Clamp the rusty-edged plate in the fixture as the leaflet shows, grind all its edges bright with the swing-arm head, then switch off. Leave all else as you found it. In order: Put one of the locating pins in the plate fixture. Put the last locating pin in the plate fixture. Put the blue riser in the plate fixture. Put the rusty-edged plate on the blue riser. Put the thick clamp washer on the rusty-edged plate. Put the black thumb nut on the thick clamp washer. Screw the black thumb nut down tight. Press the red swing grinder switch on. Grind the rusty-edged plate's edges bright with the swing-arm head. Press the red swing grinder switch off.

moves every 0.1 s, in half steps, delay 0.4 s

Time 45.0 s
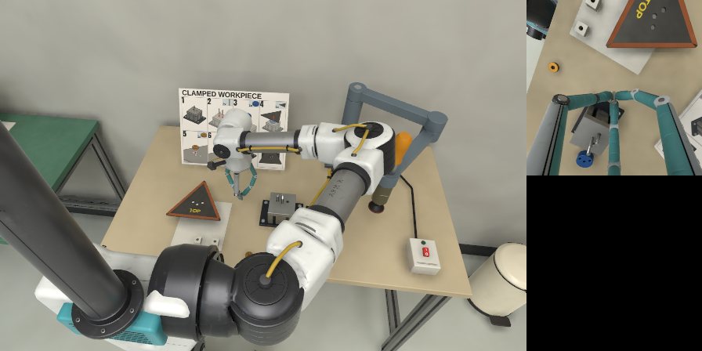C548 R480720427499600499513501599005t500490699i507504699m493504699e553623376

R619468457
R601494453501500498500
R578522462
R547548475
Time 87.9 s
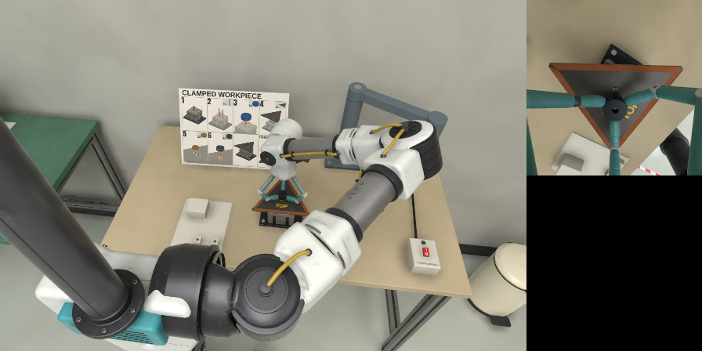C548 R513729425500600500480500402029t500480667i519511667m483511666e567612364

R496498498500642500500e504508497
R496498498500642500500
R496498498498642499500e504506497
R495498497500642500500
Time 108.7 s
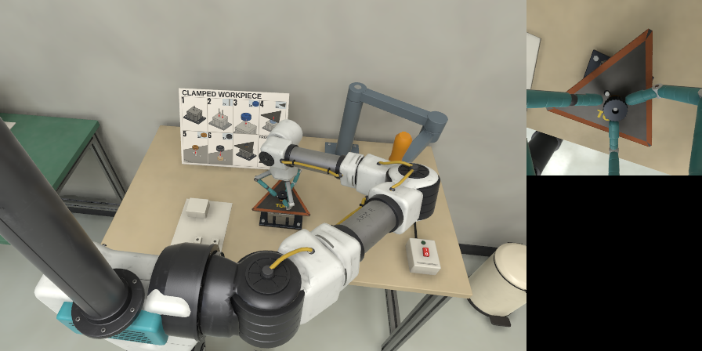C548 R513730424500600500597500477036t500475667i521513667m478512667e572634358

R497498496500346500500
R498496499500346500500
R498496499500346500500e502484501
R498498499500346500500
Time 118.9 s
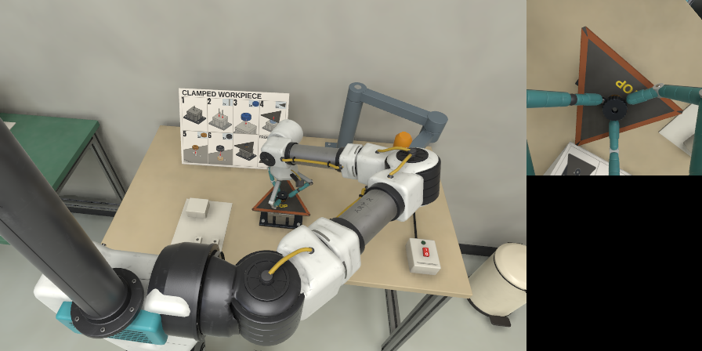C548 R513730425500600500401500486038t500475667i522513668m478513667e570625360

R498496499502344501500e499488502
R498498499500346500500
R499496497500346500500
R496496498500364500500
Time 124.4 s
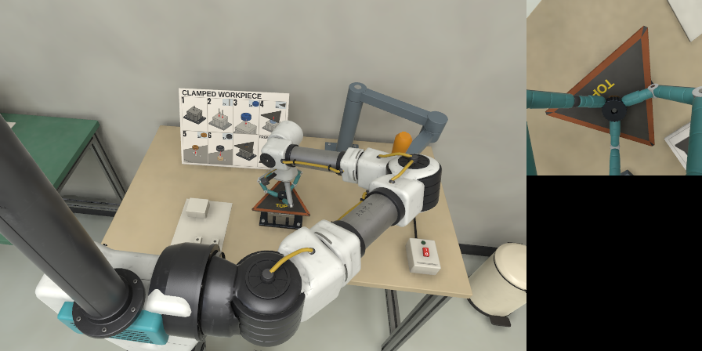C548 R513730424500600500480500598027t500480666i518508666m484511666e571629359

R496494498501536498500i475490485m518482486e500498500
R496496498501536498500
R496496498501536498500
R498496499500538500500
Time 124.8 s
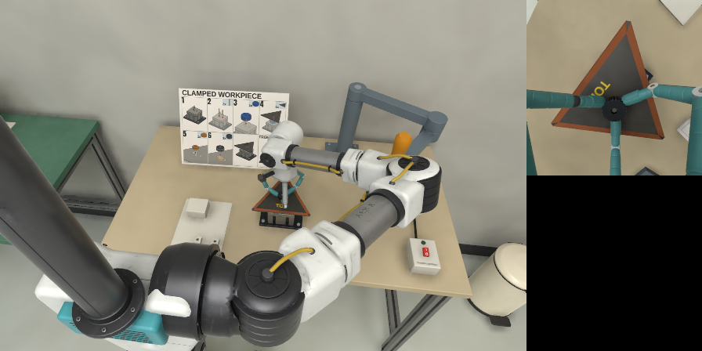C548 R513731424499600500497500600027t500480666i519508666m484512666e571630359

R498494499500536500500i475491485m518481486
R498494499500530500500
R496496498500524500500
R496496498500518500500i474493485m517480486
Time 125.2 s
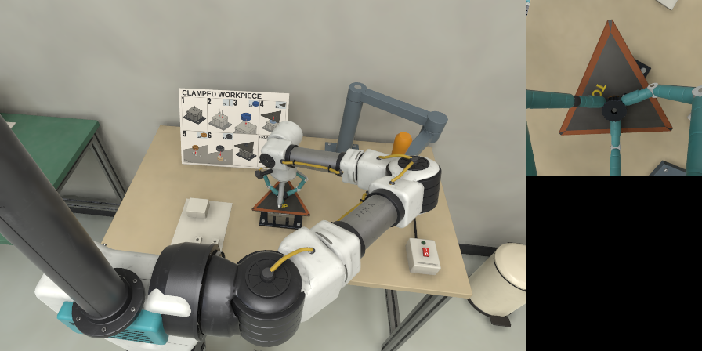C548 R513730424500600500520500598027t500480666i518508666m484512666e571630359

R496496498500516500500
R498494499500514500500
R498494499500514500500
R499494497500514500500m516479486
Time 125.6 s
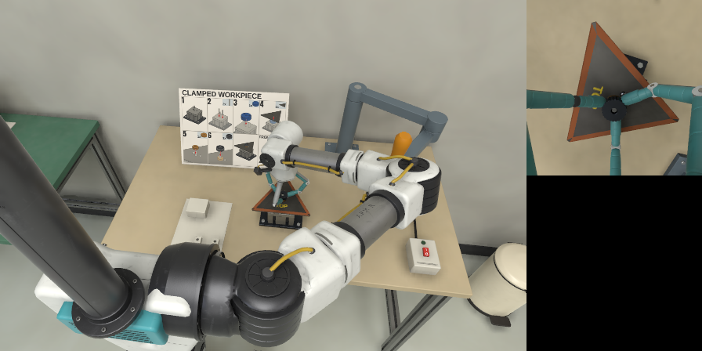C548 R513730424500600500536500593027t500480666i519507666m484512666e571631358

R499496497500514500500
R496496498500514500500
R496494498500516500500i473494485m516478486
R496494498500516500500
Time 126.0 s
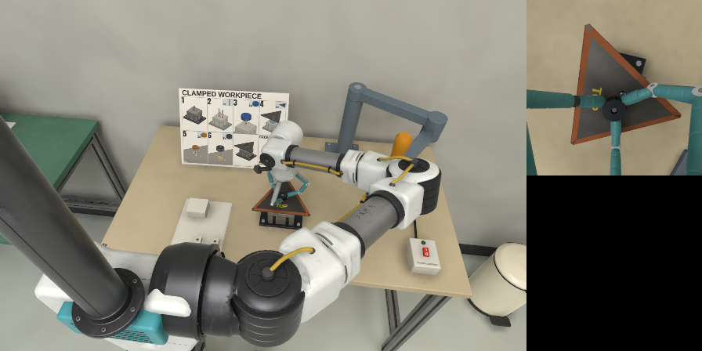C548 R513730424500600500542500591027t500480666i519507666m484512666e571631358

R498494499500516500500
R499496497500514500500e499496502
R499496497501514498500i473495486m516477486
R496496498500498500500
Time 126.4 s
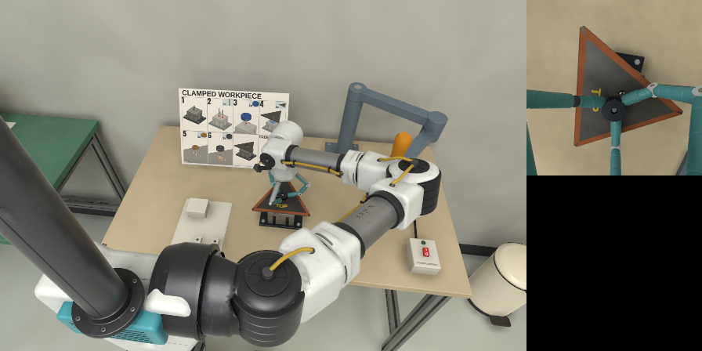C548 R513730424500600500548500588027t500480666i518507666m484512666e571631358

hold
Ri473496485m515476485
hold
hold
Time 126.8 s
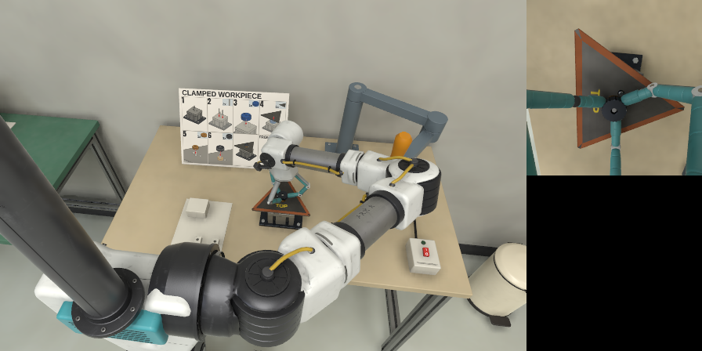C548 R513730424500600500554500584027t500480666i518507666m484512666e571631358

R499494497t500514493i481493490m515486490
R499488497t500505498i493498498m505493498
R497468496t500499500i500500501m500500501
R501446494i500501500m499500500
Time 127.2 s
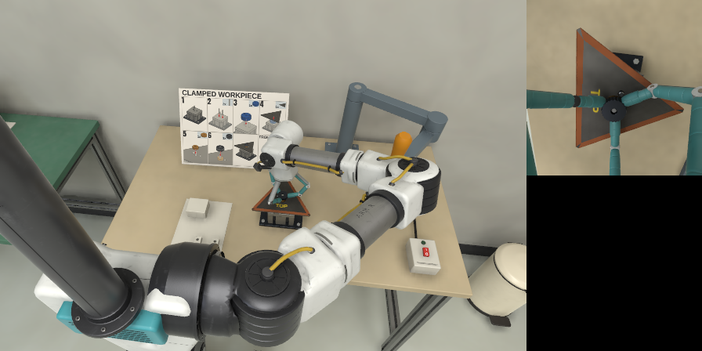C548 R513730424499600500551500586027t500480666i517509666m483511666e571631359

R517422480t500499499i500501499m498500499
R542416458500500500500t500497500i502501499m498501499
R569440436500486500500t500491504i508506501m492504501
R589468418500470500500t500486520i512508516m487506516
R602492406498456499500t500487531i515510531m484508531
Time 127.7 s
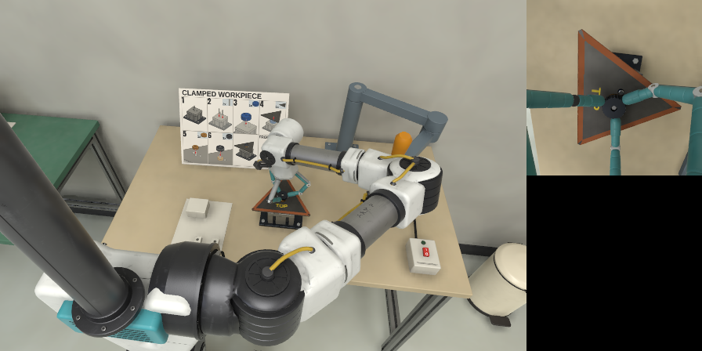C548 R513727425499600500552500586029t500479666i519509668m483512668e572629358

R608500403498452499500t500490524i509506526m490504526
R612502405498450499500t500495512i508505516m492504516
R615504411500450500500t500493504i504503505
R620504415500450500500
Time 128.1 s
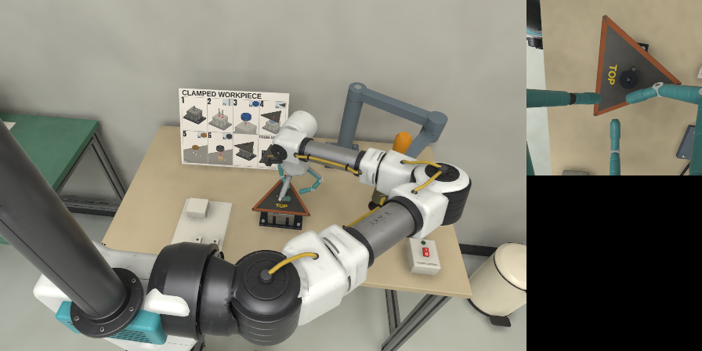C548 R522717416499600501546500589047t500469673i526514671m475516671e580625347

R623504422501450498500t500496501
R625502427499450497500
R629502433499450497500
R632504440498450499500
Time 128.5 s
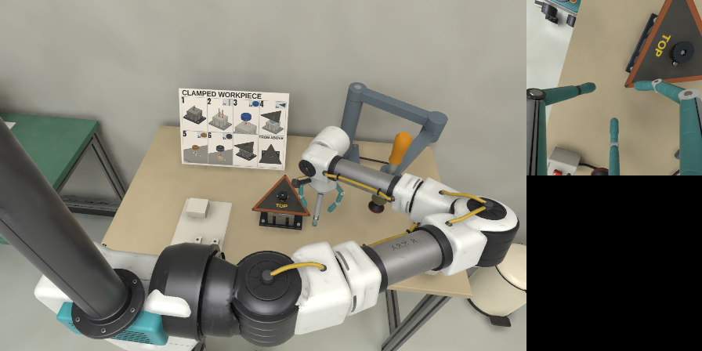C548 R541717401499600500520500598076t500458698i540522699m461523699e590624325

R635504443500450500500
R637504449501450498500
R637502451501448498500
R637504451499448497500
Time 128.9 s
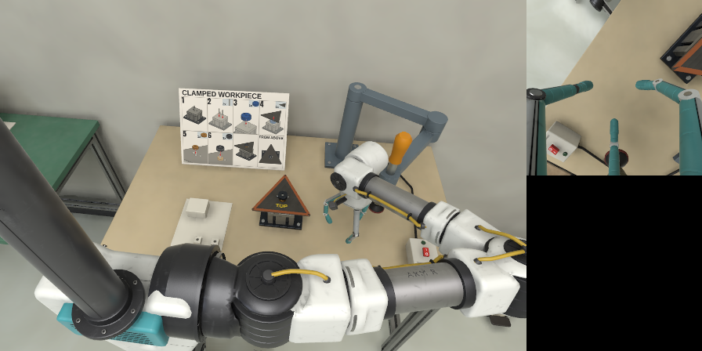C548 R562718389499600501492499600080t500454699i540523700m460523700e594623305

R637504451499448497500
R637504451501450498500e496500464
R635502452501450498500e497502471
R619504456501450498500e498504483
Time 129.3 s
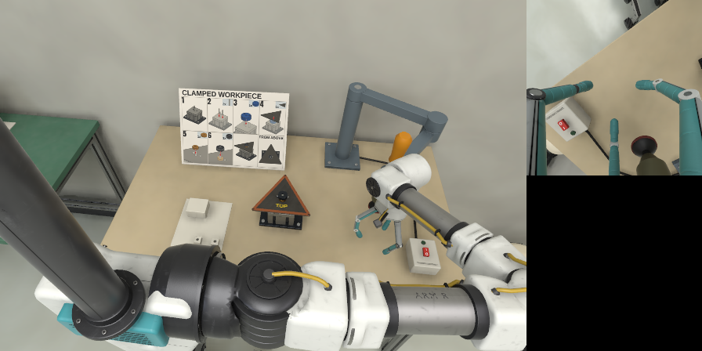C548 R584719381499600501465499594080t500454699i540523700m460523700e594622292

R601506462501452498500e498502495
R567516474501466498500e500502504
R537522485501480498500e501502512
R515520492e501502512
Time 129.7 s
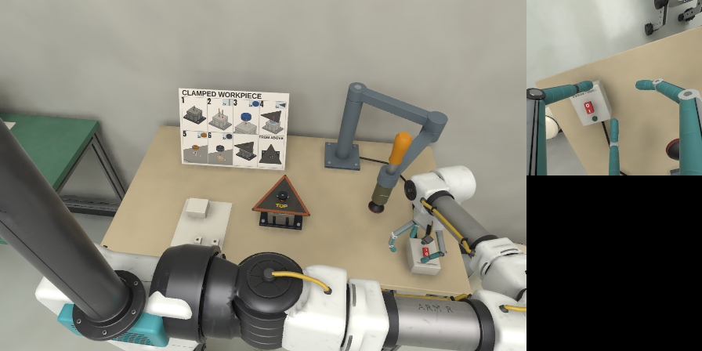C548 R604720374499600500443499582080t500454699i540523700m460523700e594621285

R504510497e499502511
Re501502507
hold
hold
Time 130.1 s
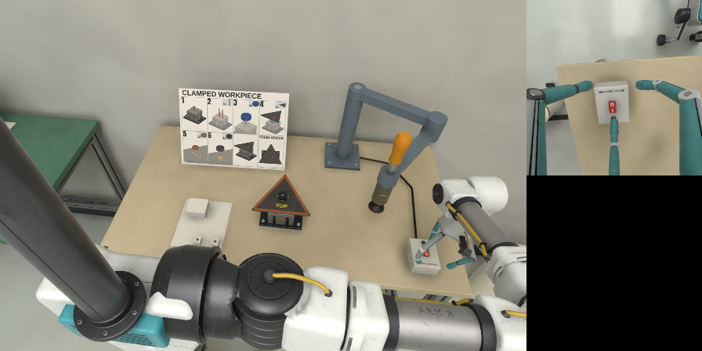C548 R621723368499600501424499565080t500454699i540523700m460523700e593621284

hold
R496516503
R497534505
R496542507
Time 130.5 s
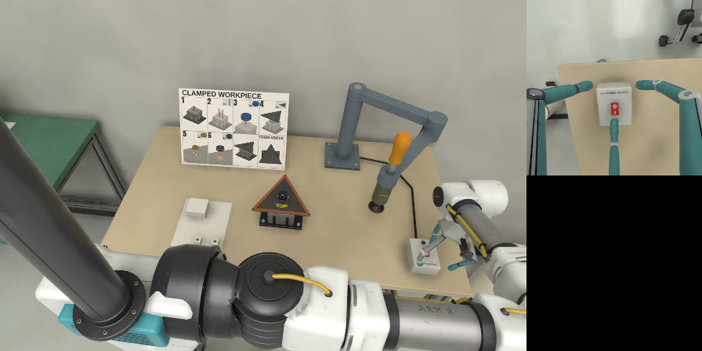C548 R622725368500600501423499564080t500454699i540523700m460523700e593622284

R498536508
R495526504
R497516501
R497510501
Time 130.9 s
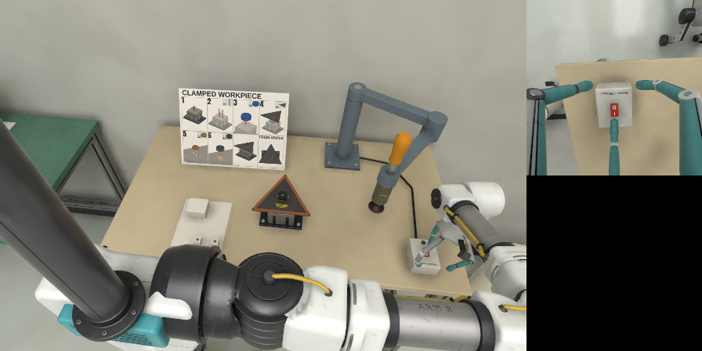C548 R622728369500600501423499564080t500454699i540523700m460523700e594622285

R497506501
R496506503
R496506503
hold
